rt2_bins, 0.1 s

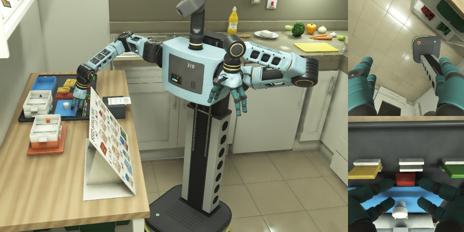R 331 -546 9, 23 -21 -95, 67 74 0, 37, tips 19 -26 110, 19 27 111, -19 27 111, -19 -27 111. L 260 309 325, 0 0 -100, -8 -100 0, 112, tips 19 66 131, 19 -66 131, -19 -66 131, -19 66 131. Base. Camera 1303 895 927, -68 -54 -49, -64 77 4

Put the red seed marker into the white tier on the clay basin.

0 128 128 127 128 128 128 172 128 128 128 128 128 128 128 128 128 128 128 128 128 128 128 128 128 128 0 128 128 128 128 128 128 128 128 128 128 128 128 128 128 128
